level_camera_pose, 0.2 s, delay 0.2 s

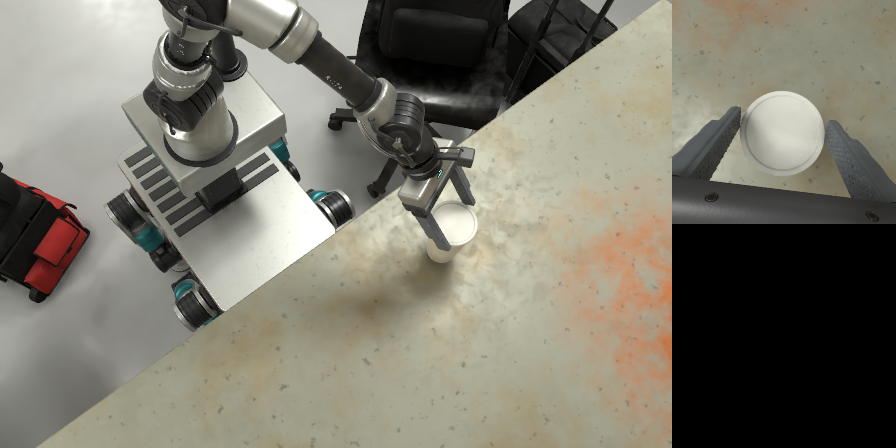R 223 1058 423, 45 86 -26, -50 0 -86, 94. Camera 2079, 0 93 37, 100 0 0
R556764356545586474450500414094

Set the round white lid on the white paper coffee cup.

R555765356543587475450500414090
